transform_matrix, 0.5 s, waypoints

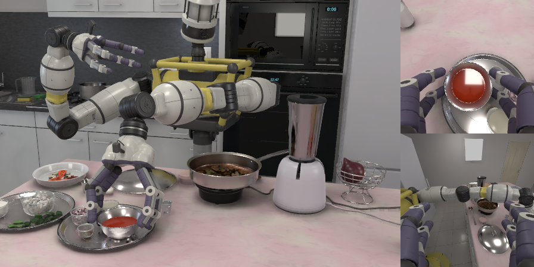R 574 -115 425, -3 96 -28, 100 3 0, 202, tips 29 -117 235, 29 116 235, -29 116 235, -29 -116 235. L 1159 233 51, 53 13 -84, 17 -99 -5, 121, tips 29 73 235, 29 -73 235, -29 -73 234, -29 74 235. Camera 2072 859 600, -89 -37 -27, -39 92 1
right matrix: -0.006 1.000 -0.028 0.574 0.275 0.028 0.961 -0.115 0.961 -0.002 -0.275 0.425; gripper: 0.202; thumb: 0.029 -0.117 0.235; index: 0.029 0.116 0.235; middle: -0.029 0.116 0.235; ring: -0.029 -0.116 0.235
left matrix: 0.834 0.166 0.527 1.159 0.115 -0.985 0.128 0.233 0.540 -0.046 -0.840 0.051; gripper: 0.121; thumb: 0.029 0.073 0.235; index: 0.029 -0.073 0.235; middle: -0.029 -0.073 0.234; ring: -0.029 0.074 0.235

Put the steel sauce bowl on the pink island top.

right matrix: -0.005 1.000 -0.028 0.574 0.275 0.028 0.961 -0.116 0.961 -0.002 -0.275 0.425
left matrix: 0.830 0.143 0.539 1.165 0.107 -0.990 0.097 0.226 0.547 -0.023 -0.837 0.047; gripper: 0.115; thumb: 0.029 0.071 0.235; index: 0.029 -0.071 0.235; middle: -0.029 -0.071 0.235; ring: -0.029 0.071 0.235
